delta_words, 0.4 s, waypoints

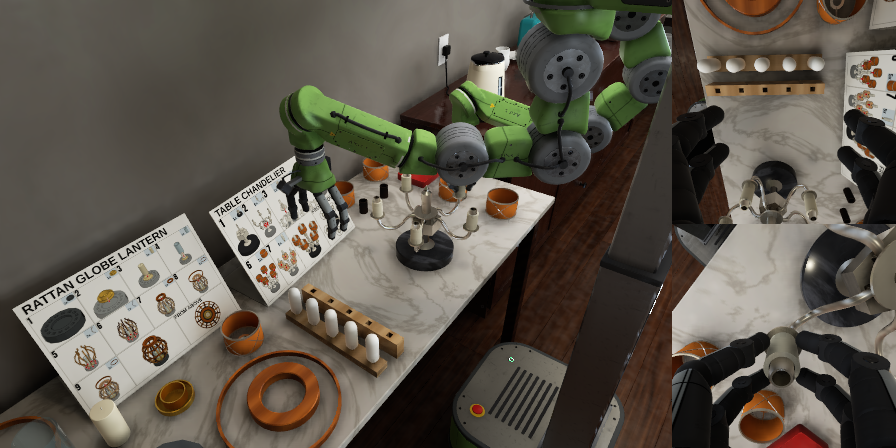R 304 739 1181, 0 100 -4, -100 -1 -8, 21, tips 18 -19 147, 18 18 147, -18 18 147, -18 -19 147. L -87 596 847, 0 100 0, -72 0 69, 100, tips 18 58 147, 18 -58 147, -18 -58 147, -18 58 147. Base. Camera 923, -5 58 81, 100 8 0

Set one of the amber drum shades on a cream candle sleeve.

R up 10 open 1t501499500i500502500m500502500r500499500 L right 0 tipaway 0 open 1t500500500i500500500m500500500r500500500 B500500500
